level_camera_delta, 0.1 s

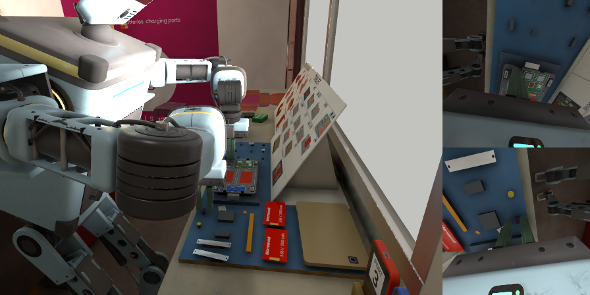R -60 422 601, 0 100 0, -99 0 16, 18. L 15 399 841, -1 100 0, 99 1 -15, 0. Base. Camera 460, -2 40 92, 100 4 0

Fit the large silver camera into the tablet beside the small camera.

R499503500 L499498500500500500500 B500500500
